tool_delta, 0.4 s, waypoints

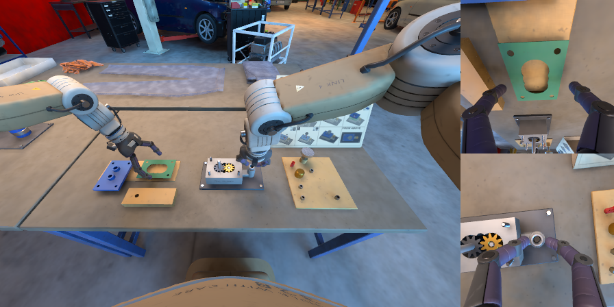R 80 435 339, 6 93 35, 99 0 -15, 24, tips 0 -20 146, 0 20 146. L -296 471 366, 35 94 0, 1 0 100, 98, tips 0 58 146, 0 -57 147. Base. Head 0 48. Camera 516, 0 75 67, 100 0 0

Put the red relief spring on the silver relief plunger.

R509511490500499501501t500500500i500500500 L500499500500500500501t500500500i500500500 B500501500
